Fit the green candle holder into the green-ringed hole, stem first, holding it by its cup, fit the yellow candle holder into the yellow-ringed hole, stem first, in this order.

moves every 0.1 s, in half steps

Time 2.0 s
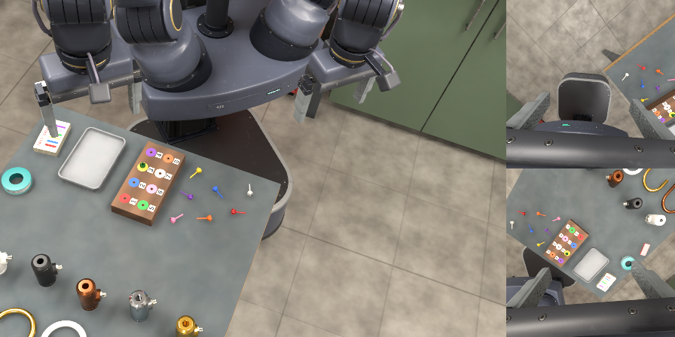C555 R462676387500600500411500455110e445626464 L554688414500600500411500454110e572629491

R501498504500500500460 L501498502
R504506507500506500460
R507518512498516501460
R511536520496530501500
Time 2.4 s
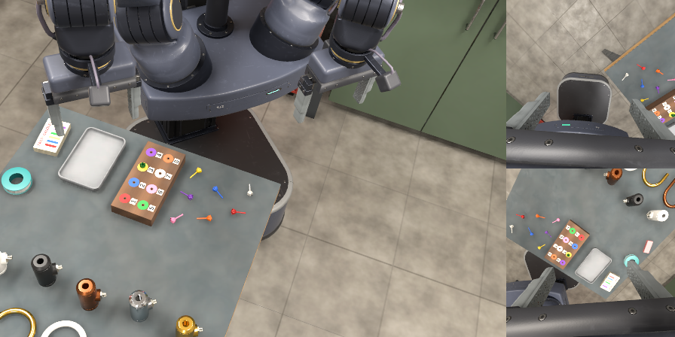C555 R463679389500600499408499462092e445626465 L554688414500600500411500454110e572629491

R516552529496544499460
R520566536494554500460
R520570538494558502460
R523574539494560502463
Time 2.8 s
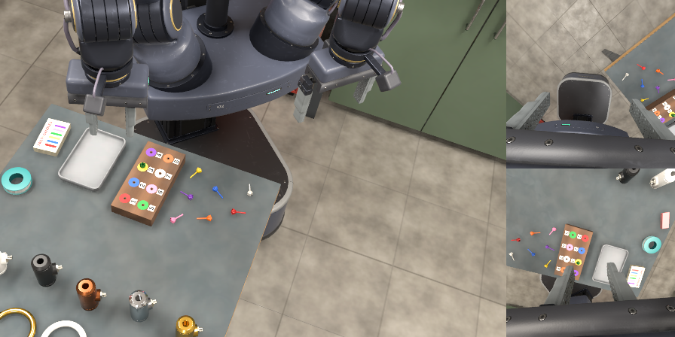C555 R467694396498600496400498500037e446625472 L554688414500600500411500454110e572629490

R523576539494562500500
R523576539494562500500
R521574540494562500500
R520574538494556500500
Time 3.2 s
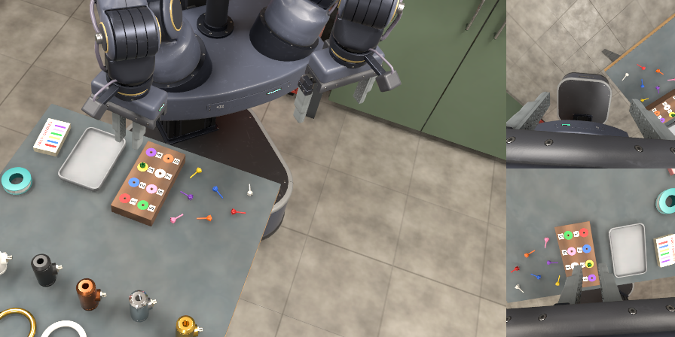C555 R471710404495600493410499544022e446624476 L554688414500600500411500454110e572629490

R519574534494548500500
R517572526496534499500
R514570521498518501500
R509558516500506500500
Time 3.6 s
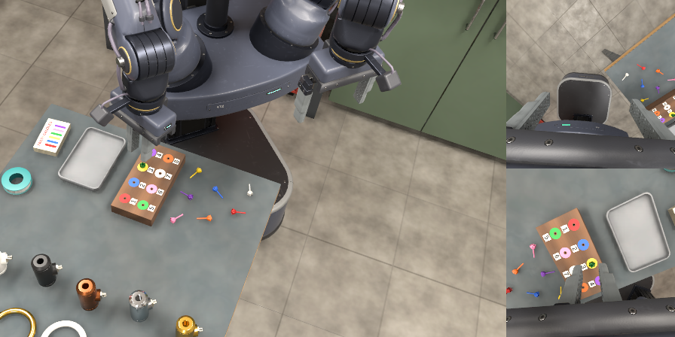C555 R475726408493599492421500561022e446625471 L554688414500600500411500454110e572629490

R506544513
R502526508
R502514506
hold
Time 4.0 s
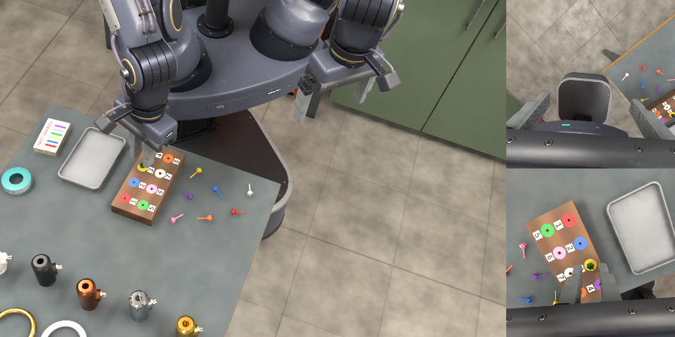C555 R475731410493599492421500562022e445625467 L554688414500600500411500454110e572629491

hold
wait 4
R501496504
hold
hold
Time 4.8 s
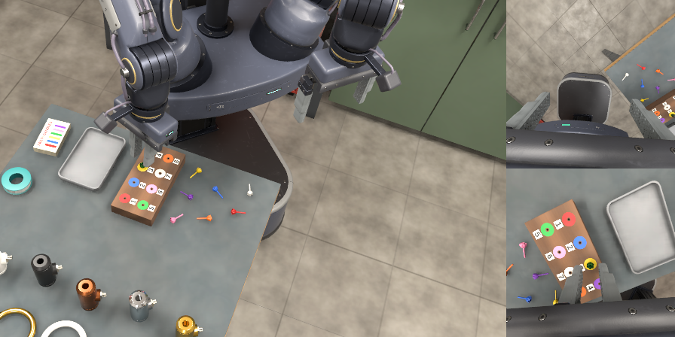C555 R475731410494599492421500562022e445625468 L554688414500600500411500454110e572629491

R501500502
R501502502
R501508502
R500516500
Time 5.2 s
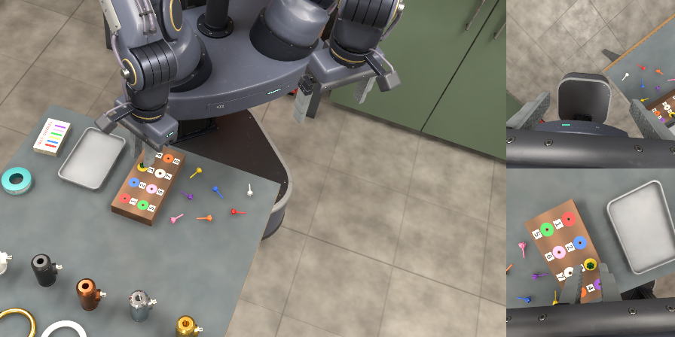C555 R475732410494599492421500562022e445625467 L554688414500600500411500454110e572629490

R500520500
R501518502
R501514502
R501510502
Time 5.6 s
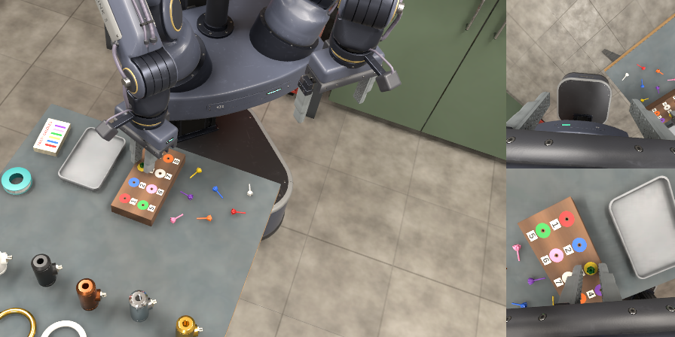C555 R475736410494599492421500562022e445626463 L554688414500600500411500454110e572629491

R501506502
hold
hold
R501498502500500500497
hold
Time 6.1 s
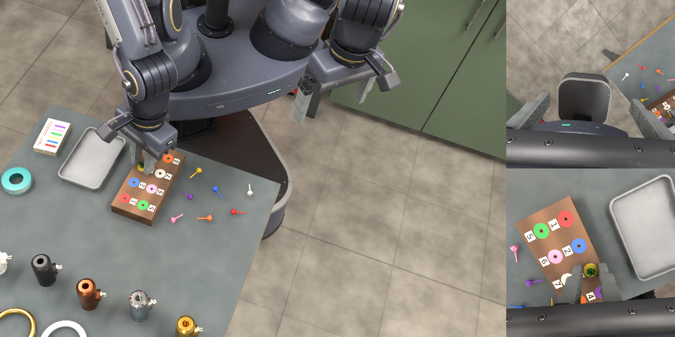C555 R475737410494599492421500562022e445626462 L554688414500600500411500454110e572629491

hold
R501498502500500500497
hold
R501500502500500500497
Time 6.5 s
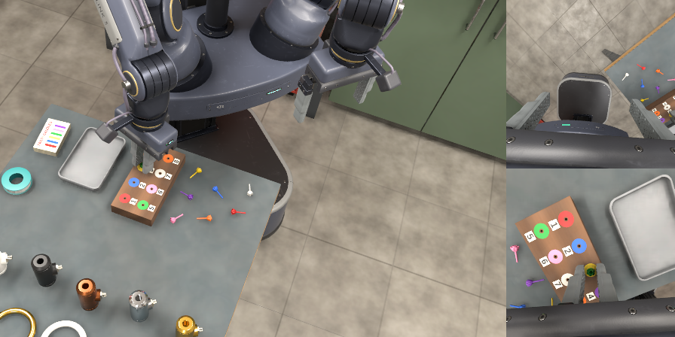C555 R475737410494599492421500562016e445626462 L554688414500600500411500454110e572629491

hold
R501498502500500500497
hold
R501498502498500501497
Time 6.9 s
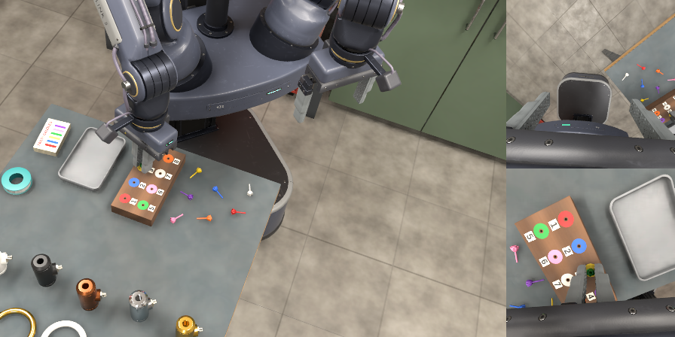C555 R475737410494599492421500562011e445626462 L554688414500600500411500454110e572629491

hold
hold
hold
hold
R501484502
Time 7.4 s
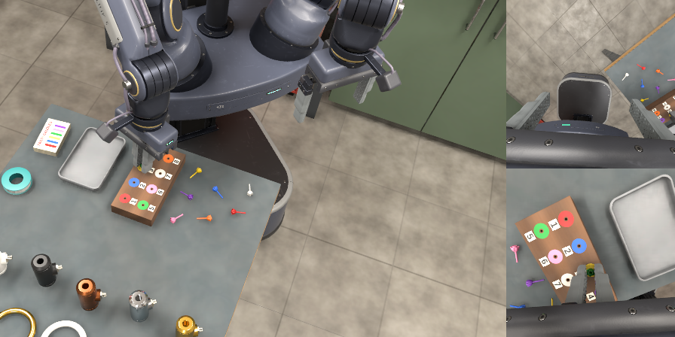C555 R475737410493599491421500562010e445626462 L554688414500600500411500454110e572629491

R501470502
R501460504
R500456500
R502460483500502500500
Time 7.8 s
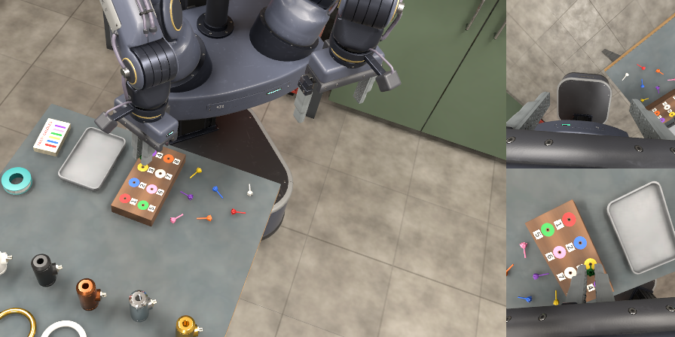C555 R475729409493599491421500561010e445625469 L554688414500600500411500454110e572629491

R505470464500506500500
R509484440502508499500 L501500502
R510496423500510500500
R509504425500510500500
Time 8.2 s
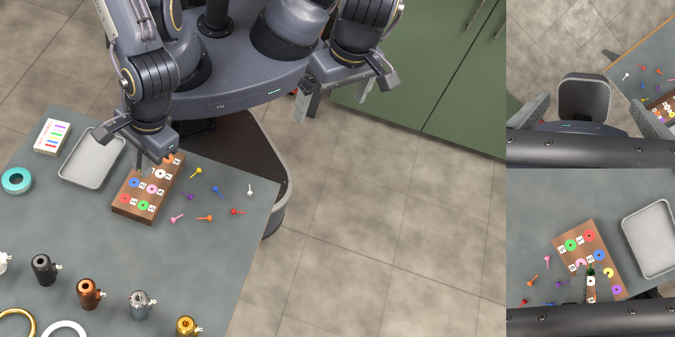C555 R477726397493599492425500566010e445627459 L554688414500600500411500454110e572629490

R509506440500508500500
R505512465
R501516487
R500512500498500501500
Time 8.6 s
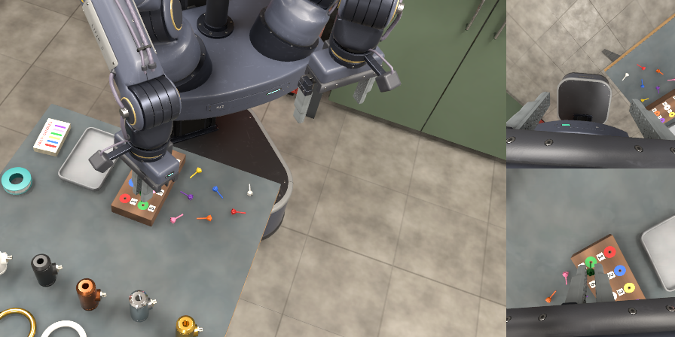C555 R478728389493600493427500568010e445630450 L554688414500600500411500454110e572629491

R501506502
hold
hold
hold
